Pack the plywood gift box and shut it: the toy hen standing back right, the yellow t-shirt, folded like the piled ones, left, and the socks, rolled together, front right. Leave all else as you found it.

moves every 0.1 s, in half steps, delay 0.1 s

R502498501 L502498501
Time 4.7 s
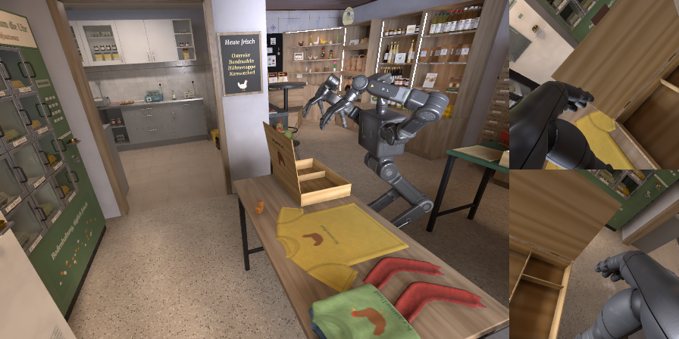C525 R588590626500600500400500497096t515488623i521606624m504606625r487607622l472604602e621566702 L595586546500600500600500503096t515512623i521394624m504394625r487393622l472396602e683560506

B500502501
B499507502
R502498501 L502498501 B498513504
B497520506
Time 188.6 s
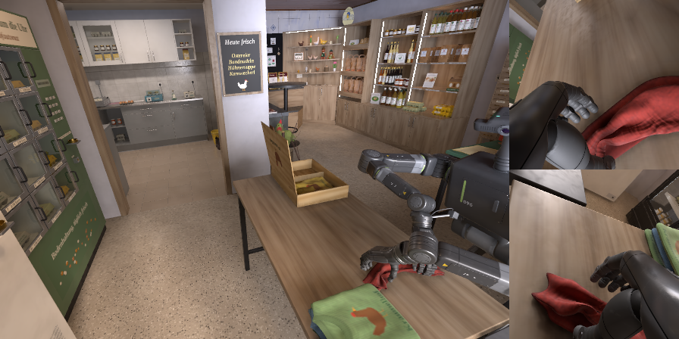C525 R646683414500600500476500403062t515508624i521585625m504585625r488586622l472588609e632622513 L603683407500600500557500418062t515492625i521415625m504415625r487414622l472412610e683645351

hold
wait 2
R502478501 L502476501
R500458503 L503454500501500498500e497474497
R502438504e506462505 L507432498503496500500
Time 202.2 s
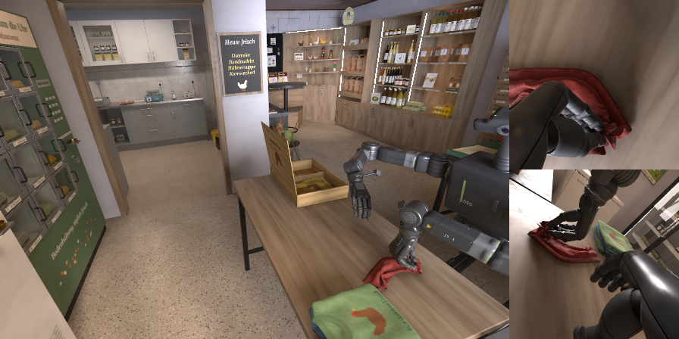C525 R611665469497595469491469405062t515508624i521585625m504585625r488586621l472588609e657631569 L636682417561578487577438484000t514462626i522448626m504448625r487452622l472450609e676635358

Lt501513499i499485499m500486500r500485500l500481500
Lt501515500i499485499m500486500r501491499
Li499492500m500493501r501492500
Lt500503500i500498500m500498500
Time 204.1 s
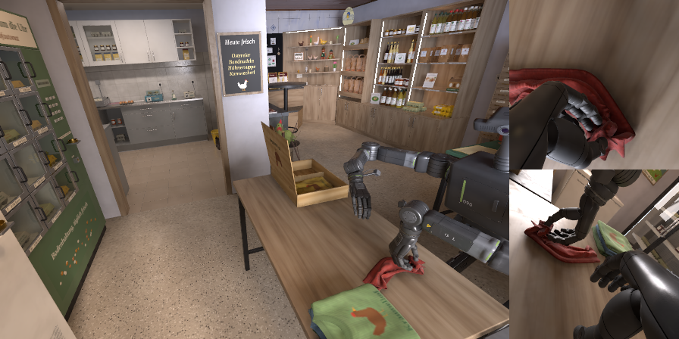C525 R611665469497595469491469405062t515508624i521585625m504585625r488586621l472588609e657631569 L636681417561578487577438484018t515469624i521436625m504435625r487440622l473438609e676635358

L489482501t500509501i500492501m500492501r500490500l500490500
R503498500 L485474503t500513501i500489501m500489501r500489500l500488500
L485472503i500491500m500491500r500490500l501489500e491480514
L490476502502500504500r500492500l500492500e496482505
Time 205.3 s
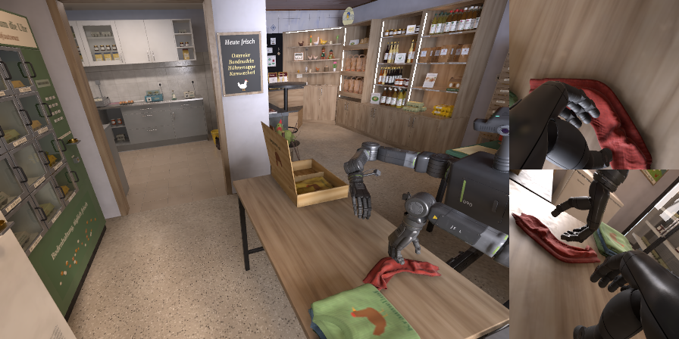C525 R611665469497595469491469405062t515508624i521585625m504585625r488586621l472588609e657631569 L632673417549587490585450482044t515483625i521424625m504424625r487423622l472422610e678631356

L506490499503500513500
L507492498503500513500
L507492498504500511500
L508494496504500511500
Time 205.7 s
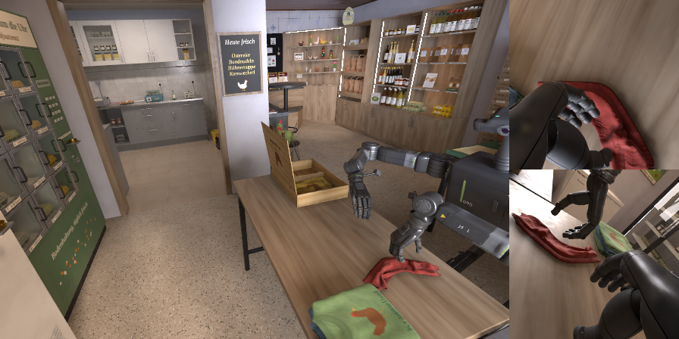C525 R611665469497595469491469405062t515508624i521585625m504585625r488586621l472588609e657631569 L633672417541591491589458481044t515483625i521424625m504424625r487423622l472422610e680630353

L508494496503500513500
L510494498503500513500
L510492498503500513500
L510494498503500513500
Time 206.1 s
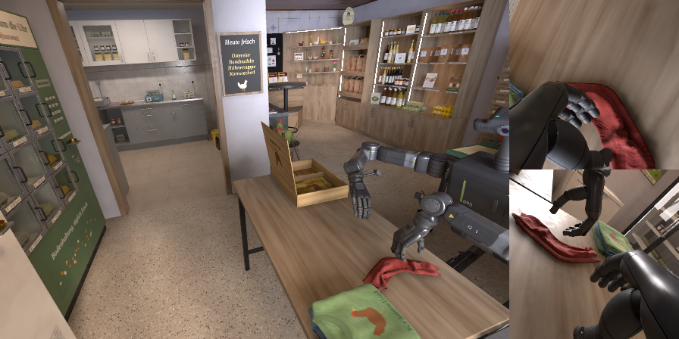C525 R611665469497595469491469405062t515508624i521585625m504585625r488586621l472588609e657631569 L634671417534594493592466481044t515483625i521424625m504424625r487423622l472422610e683631349

L511496496503500513500
L513496497504500511500
L514496496504500511500
L514496496503500513500
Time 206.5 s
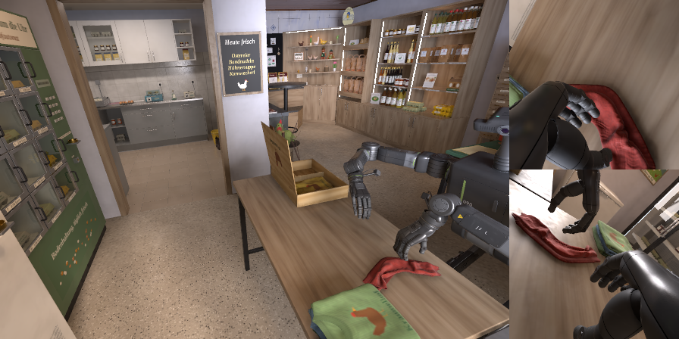C525 R611665469497595469491469405062t515508624i521585625m504585625r488586621l472588609e657631569 L635671417526596495594474480044t515483625i521424625m504424625r487423622l472422610e686632346

L514496496503500513500
L513496497502500510500
L511498496502500507500
hold
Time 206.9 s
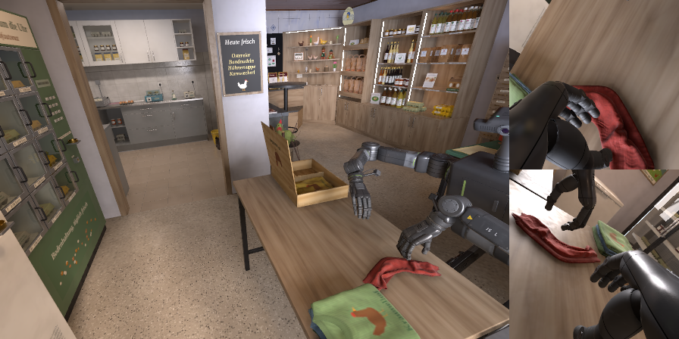C525 R611665469497595469491469405062t515508624i521585625m504585625r488586621l472588609e657631569 L637670416518598496596481480044t515483625i521424625m504424625r487423622l472422610e688632343

hold
hold
L518500497502500504500t500494500i500505500m500505500r500505500l500503500
L535504495501500508500
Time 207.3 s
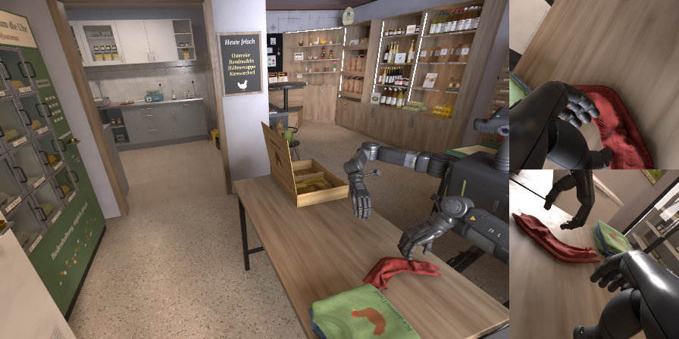C525 R611665469497595469491469405062t515508624i521585625m504585625r488586621l472588609e657631569 L638671416517598497596482480043t515483625i521424625m504424625r487424622l472422610e689633343

L550510493503500513500m500505500r500505500l500503500e534506469
L555516491503500515500t500496499m500501500l500503500
L552522491503500515500t500491498i500504499m500502499
L545528493504500514500t499500500i500501500m500501500
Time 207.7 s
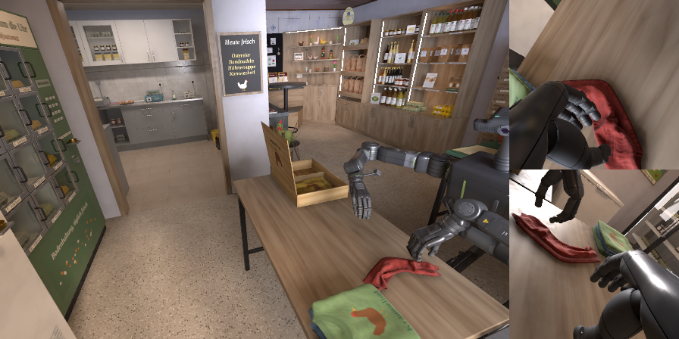C525 R611665469497595469491469405062t515508624i521585625m504585625r488586621l472588609e657632569 L647673415508600498597492479032t515476624i521429625m504429625r487429622l472426610e696635337

L536534494504500511500
L529540493502500507500t500505501
L519538495501500506500
L513532497
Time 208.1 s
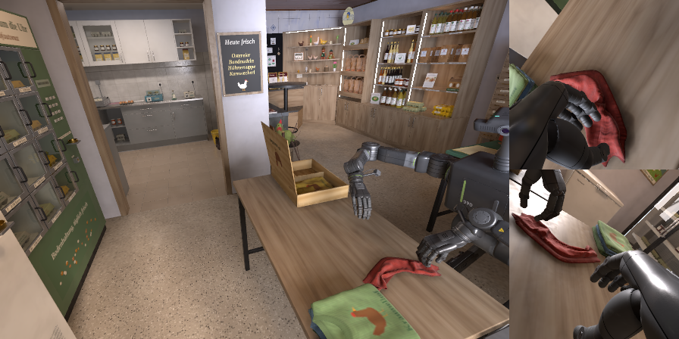C525 R611665469497595469491469405062t515508624i521585625m504585625r488586621l472588609e657632569 L653681414501600500598499479031t515476624i521430625m504430625r487429622l472427610e702641334

L507518498
hold
hold
hold
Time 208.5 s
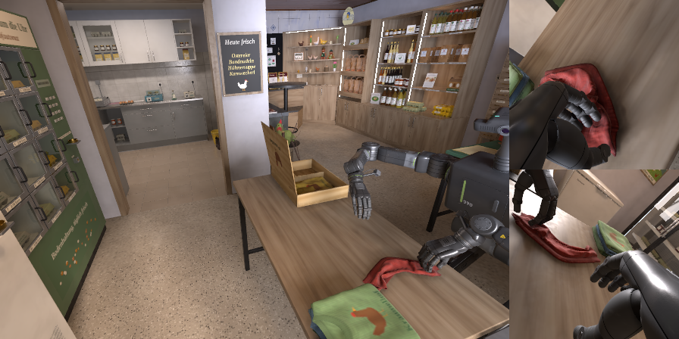C525 R611665469497595469491469405062t515508624i521585625m504585625r488586621l472588609e657632569 L654684414500600500598500479032t515477624i521430625m504430625r487429622l472427610e703642333

hold
L502502501
L503504500
L503506500
L501504498
L501504498
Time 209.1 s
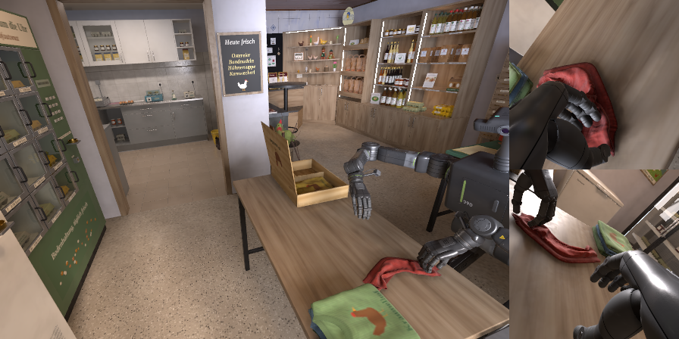C525 R611665469497595469491469405062t515508624i521585625m504585625r488586621l472588609e657632569 L654685414500600500598500479032t515477624i521430625m504430625r487429622l472427610e703643333

L501504498
L503504500
L503504500
L503504500m500499500
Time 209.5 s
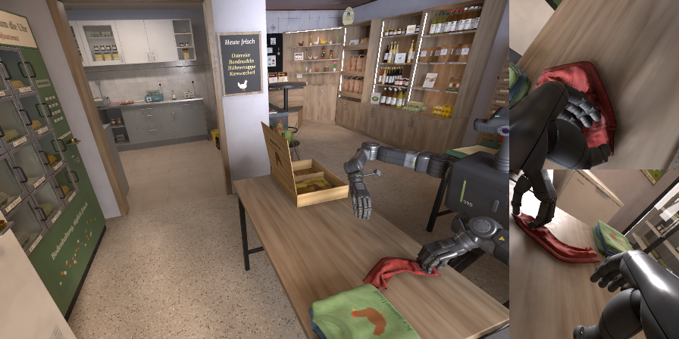C525 R611665469497595469491469405062t515508624i521585625m504585625r488586621l472588609e657632569 L654686414500600500598500479032t515477624i521430625m504430625r487429622l472427610e703644333

L501504498
hold
L503502500500500500500
Li500499501
Lm500498501
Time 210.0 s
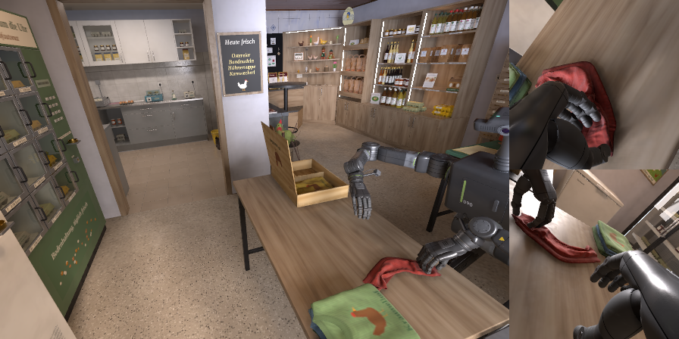C525 R611665469497595469491469405062t515508624i521585625m504585625r488586621l472588609e657632569 L654686414499600500598501479031t515477624i521430625m504430625r487429622l472427610e703644333

hold
Lt500497500i500502500m500501501r500503500l500502500
L501504498t500495500i500506500m500504501r500505500l500504500
Lt500495500m500505500r500505500l500504500
Lt500495500i500506500m500505500r500506500l500505500
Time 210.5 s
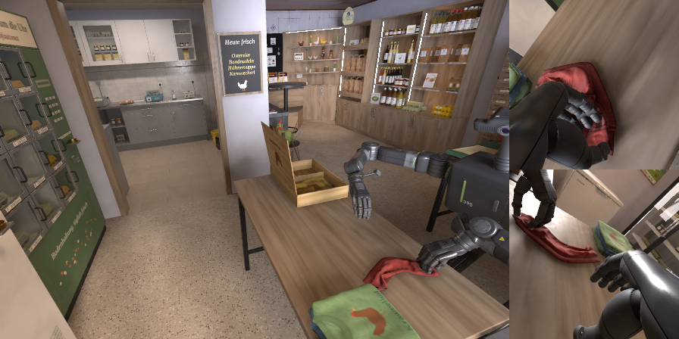C525 R611665469497595469491469405062t515508624i521585625m504585625r488586621l472588609e657632569 L653686414499600500598501479024t515473625i521434626m504434625r487434622l472430610e703644333

Lt500495500i500507500m500505500r500506500l500505500
Li500507500m500505500r500506500l500506500
Lt500496500i500507499m500505500r500506500l500506500
Lt500495500i500508499m500505500r500506500l500506500
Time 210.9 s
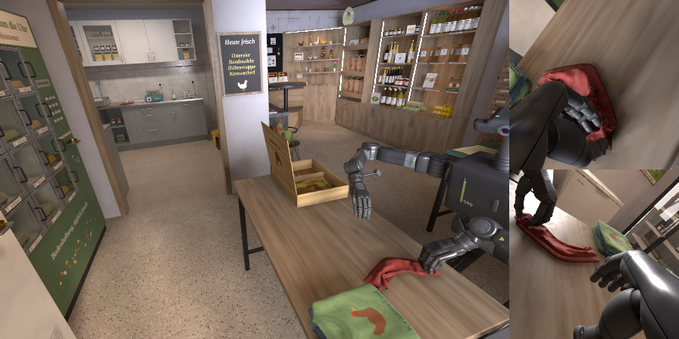C525 R611665469497595469491469405062t515508624i521585625m504585625r488586621l472588609e657632569 L653686414499600500598501479013t515468625i521441626m504440625r487441622l472437610e703644333

Lt500495500m500505501r500506500l501506500
Lt500495500i500505500m500504500r500506500l501507499
Lt500494500i500506500m500505500r500506500l500506499
Lt500493499i500506499m500505500r500506500l500506500
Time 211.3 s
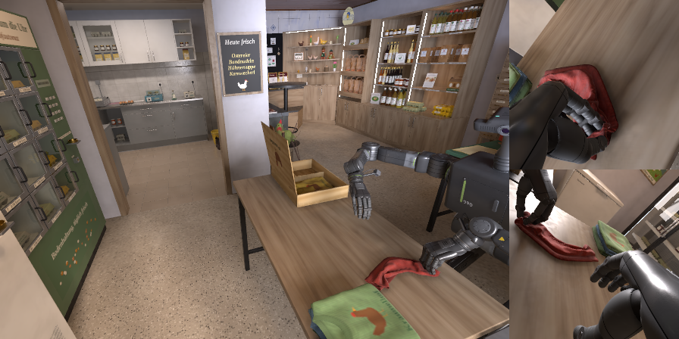C525 R611665469497595469491469405062t515508624i521585625m504585625r488586621l472588609e657632569 L653686414499600500598501479004t515465625i521446626m504445625r487448622l472445609e703644333

Lt500492499i500506498m500505500r500505499l500504500
L506504499t500495499i500502499m500506500l500505500
Lt500493498i500503499m500501499
Lt501487496i499507498m500503498
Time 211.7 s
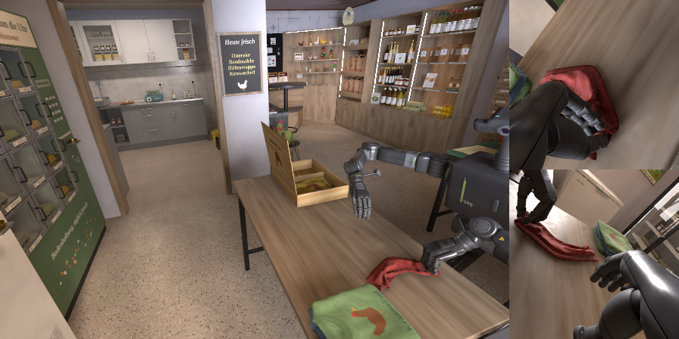C525 R611665469497595469491469405062t515508624i521585625m504585625r488586621l472588609e657632569 L654686414499600500598501479002t515465626i522446626m504448626r487453621l472451609e703644333

L504504498t502480493i499511496m501504497
Lt502476491i498513495m501506497
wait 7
L504506498
L504504498
hold
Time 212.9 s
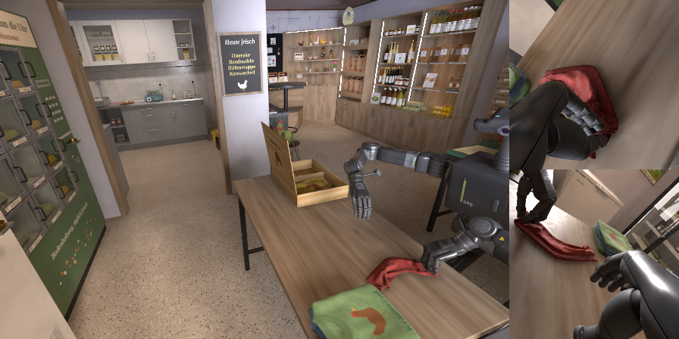C525 R611665469497595469491469405062t515508624i521585625m504585625r488586621l472588609e657632569 L654686414499600500598501479001t514464625i520447626m504448625r487453621l472451609e703644333

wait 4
L501492498500500497500
L501486498499500494500
L497480500498500493500
L494476501498500493500
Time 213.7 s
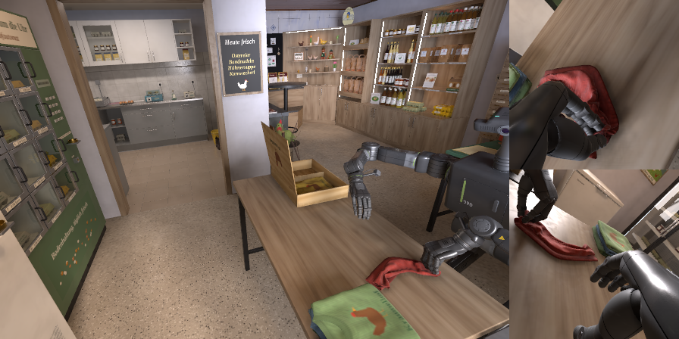C525 R611665469497595469491469405062t515508624i521585625m504585625r488586621l472588609e657632569 L654685414502600500598498479001t514464625i520447626m504448626r487453621l472451609e702642334

L492478501499500492500
L492480501498500490500
L489484504499500489500
L486484504498500490500
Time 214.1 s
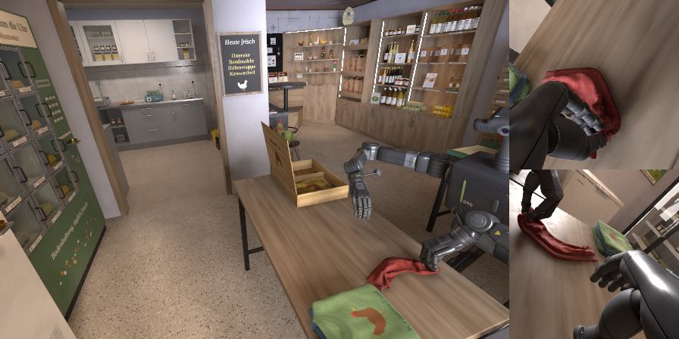C525 R611665469497595469491469405062t515508624i521585625m504585625r488586621l472588609e657632569 L652681414508600498597492479001t514464625i520447626m504448626r487453621l472451609e699639336

L485488503496500489500
L485490503496500489500
L485492503499500489500
L487492503498500490500
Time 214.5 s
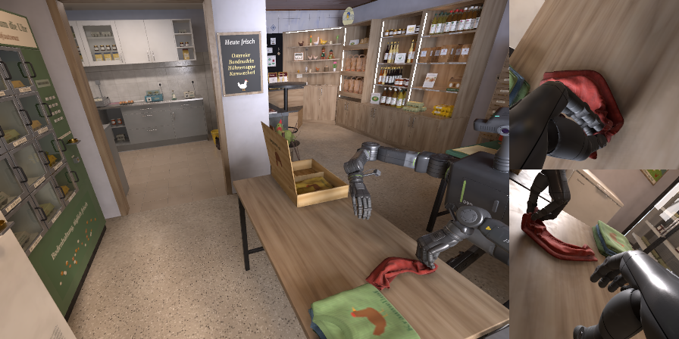C525 R611665469497595469491469405062t515508624i521585625m504585625r488586621l472588609e657631569 L649679415516599496597484479001t514464625i520447626m504448626r487453621l472451609e694637339

L487494503498500490500
L487494503498500490500
L486494501499500489500
L487494503498500490500
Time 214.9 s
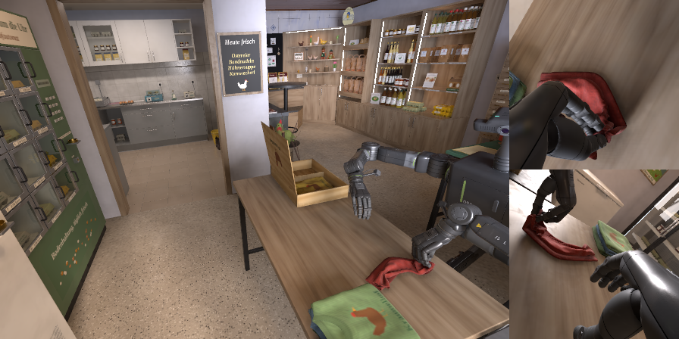C525 R611665469497595469491469405062t515508624i521585625m504585625r488586621l472588609e657632569 L646678415523597495595477480001t514464625i520447626m504448625r487453621l472451609e691636341

L485496503498500490500
L486496504498500490500
L485498503498500490500
L487498503498500490500
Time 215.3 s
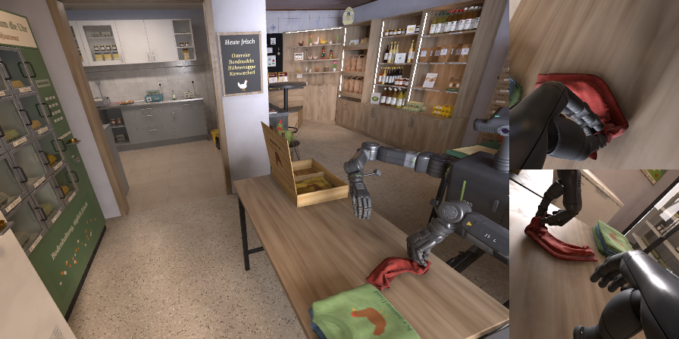C525 R611665469497595469491469405062t515508624i521585625m504585625r488586621l472588609e657631569 L643677416530595494593469480001t514464625i520447626m504448625r487453621l472451609e687635345

L486500501498500490500
L486500501498500490500
L486500501498500490500
L487502503498500490500
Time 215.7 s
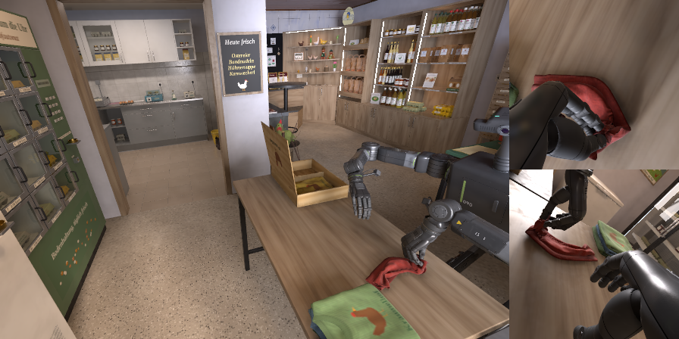C525 R611665469497595469491469405062t515508624i521585625m504585625r488586621l472588609e657631569 L640678417537593492591462481001t514464625i520447626m504448625r487453621l472451609e684635348

L487502503498500490500
L489504501498500490500
L486504501498500490500
L486506501498500490500
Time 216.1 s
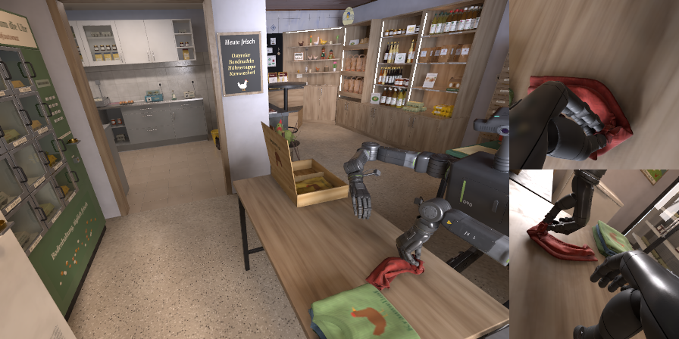C525 R611665469497595469491469405062t515508624i521585625m504585625r488586621l472588609e657631569 L637678417543590491588456481001t514464625i520447626m504448625r487453621l472451609e681635352

L485506503498500490500
L487508503498500490500e485494521
L486510501498500490500
L485512503498500490500
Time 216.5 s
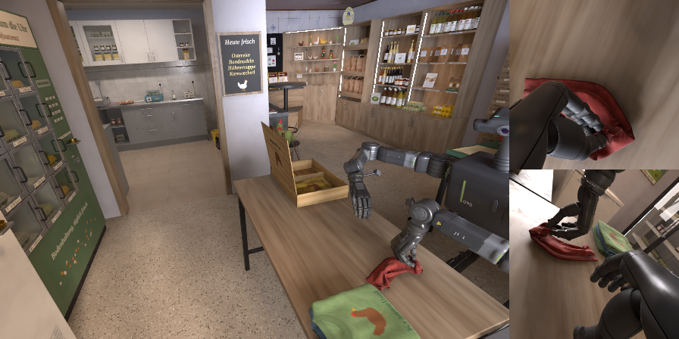C525 R611665469497595469491469405062t515508624i521585625m504585625r488586621l472588609e657631569 L634680418550586489584449482001t514464625i520447626m504448625r487453621l472451609e678634356

L485516503499500489500
L485516503498500490500
L487514503498500493500
L492512501498500493500
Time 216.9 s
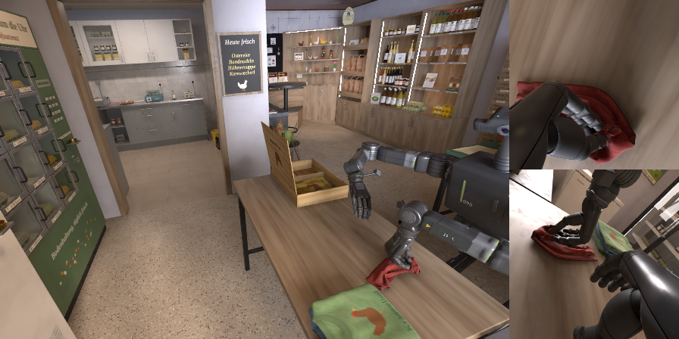C525 R611665469497595469491469405062t515508624i521585625m504585625r488586621l472588609e657631569 L631683418556582488580443483001t514464625i520447626m504448625r487453621l472451609e675635360

L497506500
hold
hold
hold
hold
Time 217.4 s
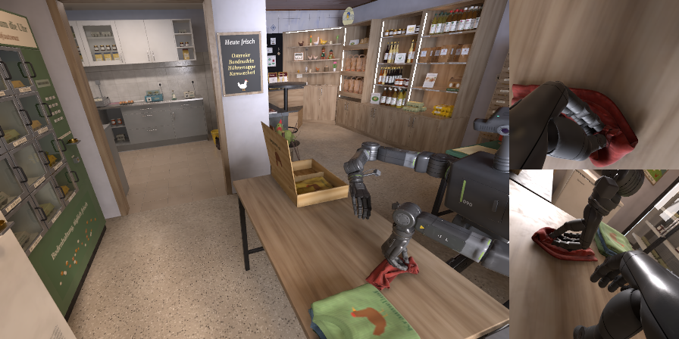C525 R611665469497595469491469405062t515508624i521585625m504585625r488586621l472588609e657631569 L630684419558580488579441483001t514464625i520447626m504448625r487453621l472451609e674636362

L501496498502500507500t503478492l500499500
L503494500503500513500t502488496i501503499m500498500r499492502l498492502
L504492498505500519500t501508499i501486501m500488500r498479502l498480502
L504492498506500524500t500522499i501478500m500478500r499471501l500473501
L505492497505500525500t500526499i500477499m500480499r501474500l502475498
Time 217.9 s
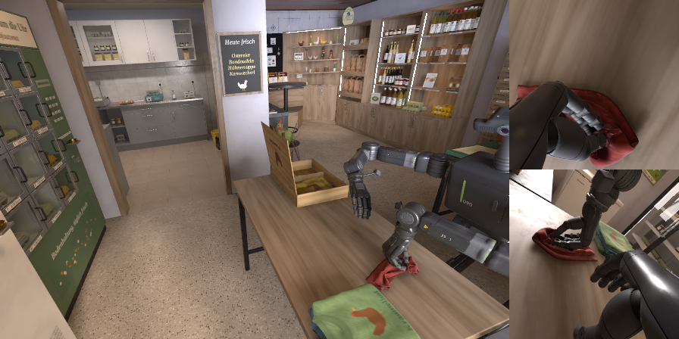C525 R611665469497595469491469405062t515508624i521585625m504585625r488586621l472588609e657631569 L630684419550586489584449482009t515465624i521441627m504441625r486440623l470438611e677636357

L507492498505500525500t500518500i500483499m500486500r502486498
L506494499505500525500t500507500i500487498m500490500r501494499l501493499
L506494499507500526500t500501500i500491498m500495500l501497500
L506494499507500526500r500499500
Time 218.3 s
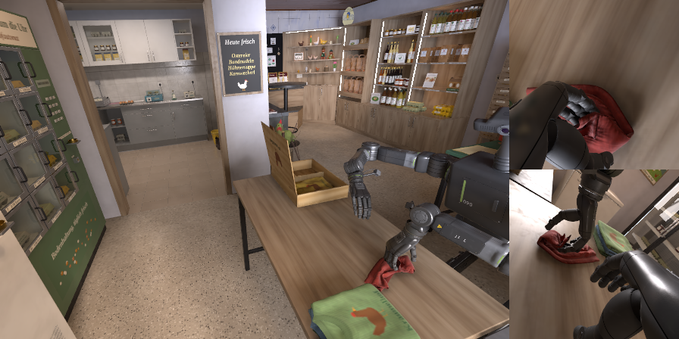C525 R611665469497595469491469405062t515508624i521585625m504585625r488586621l472588609e657631569 L630683419534594492592465480052t515487625i521419625m504421625r487420622l472418609e681637351

L507494498506500524500i500499500
L507494498506500524500i500503501
L505496497505500525500i500504501
L505496497505500525500i500503501
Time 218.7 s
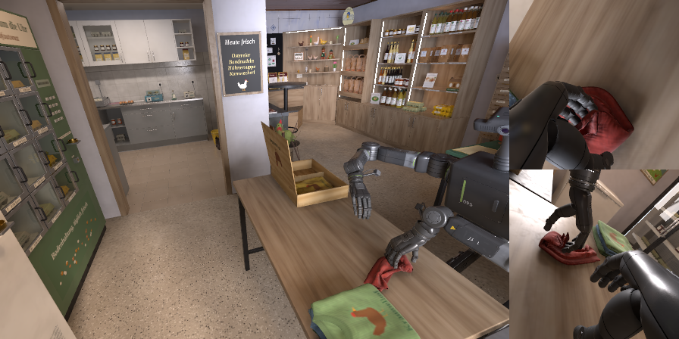C525 R611665469497595469491469405062t515508624i521585625m504585625r488586621l472588609e657631569 L630682419517598497596482479053t515487624i521417625m504420625r487419622l473417609e686639346

L507496498506500524500e522506477
L507496498505500519500
L504496498503500515500
L503496500
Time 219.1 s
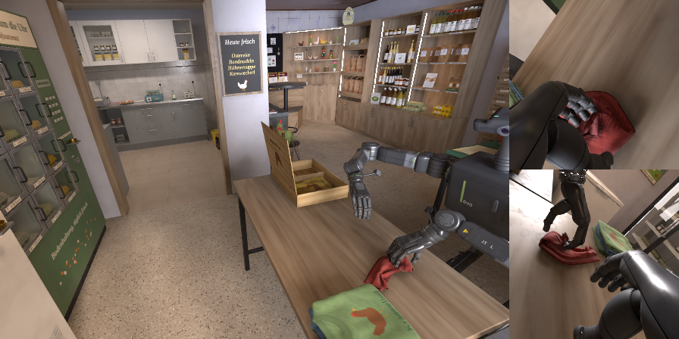C525 R611665469497595469491469405062t515508624i521585625m504585625r488586621l472588609e657632569 L630682419502600499598498479052t515487624i521419625m504420625r487419622l473417609e690640343

hold
hold
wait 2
L501498498502500501500
L501500498502498504500t500502500i500498500m500498500r500498500l500498500
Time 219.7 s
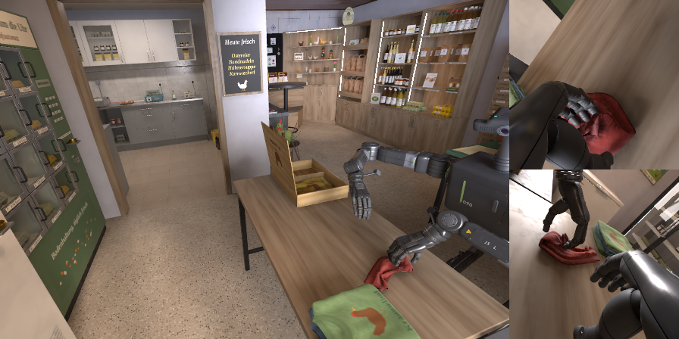C525 R611665469497595469491469405062t515508624i521585625m504585625r488586621l472588609e657632569 L630682419500600500598500479052t515487624i521419625m504420625r487419622l473417609e690640342

L503502500502496507500
L504506501502496510500
L504508501503494513500
L504510501503494515500
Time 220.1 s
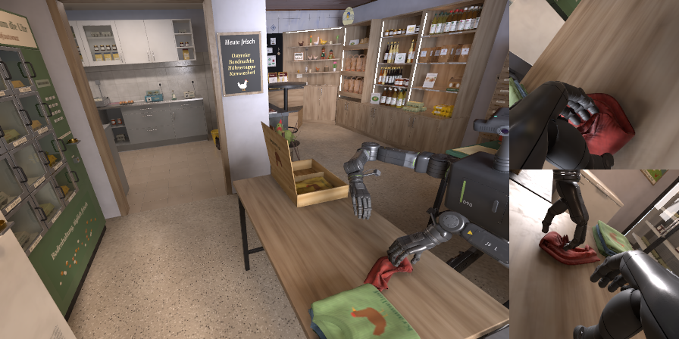C525 R611665469497595469491469405062t515508624i521585625m504585625r488586621l472588609e657632569 L630683419495600501598505481055t515488624i521418625m504418625r487418622l473415609e691643342

L504510501503494515500
L504510501501494514500
L504508501502496510500
L504504501502498507500
